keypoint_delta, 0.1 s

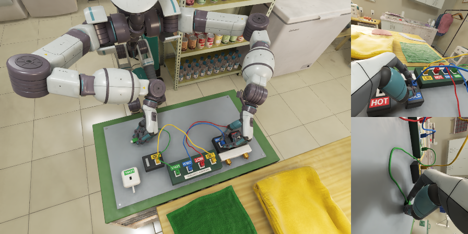R -138 814 385, -65 68 -34, 47 0 -88, 5, tips 22 40 153, 24 74 155, 9 56 79. L 273 783 362, -64 73 -25, -36 1 93, 3, tips 28 -42 152, 31 -74 155, 9 -56 79. Base. Camera 840, 4 85 53, 100 -5 0

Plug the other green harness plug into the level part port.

R502503497502501497498501505t501510497i501492498m500500500 L499520497504503500500504508t496475491i497525489m500499500 B500500500
